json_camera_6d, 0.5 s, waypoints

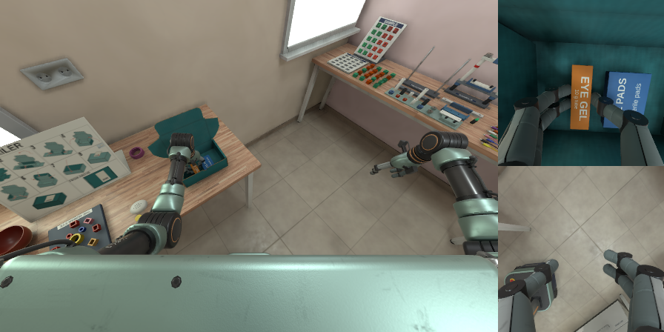R 570 28 699, 2 40 92, 100 4 -4, 66, tips 0 -42 145, 12 41 147, -12 41 147. L -274 9 842, -10 42 90, 84 -46 31, 24, tips 0 21 146, 12 -21 146, -12 -20 147. Base. Head 0 57. Camera 738, 0 -54 -84
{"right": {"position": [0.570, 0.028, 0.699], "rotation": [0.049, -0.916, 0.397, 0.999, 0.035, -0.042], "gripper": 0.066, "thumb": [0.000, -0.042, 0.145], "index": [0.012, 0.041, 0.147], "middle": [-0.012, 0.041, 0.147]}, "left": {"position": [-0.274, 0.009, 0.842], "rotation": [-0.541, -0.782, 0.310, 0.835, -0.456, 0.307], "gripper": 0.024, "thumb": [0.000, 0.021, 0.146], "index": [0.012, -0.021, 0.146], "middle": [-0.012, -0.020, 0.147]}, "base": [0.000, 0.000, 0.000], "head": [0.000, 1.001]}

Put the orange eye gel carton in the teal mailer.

{"right": {"position": [0.570, 0.027, 0.699], "rotation": [0.049, -0.916, 0.397, 0.999, 0.035, -0.042], "gripper": 0.066, "thumb": [0.000, -0.042, 0.145], "index": [0.012, 0.041, 0.147], "middle": [-0.012, 0.041, 0.147]}, "left": {"position": [-0.275, 0.010, 0.842], "rotation": [-0.541, -0.782, 0.310, 0.835, -0.456, 0.307], "gripper": 0.036, "thumb": [0.000, 0.027, 0.146], "index": [0.012, -0.026, 0.147], "middle": [-0.012, -0.026, 0.147]}, "base": [0.000, 0.000, 0.000], "head": [0.000, 1.001]}
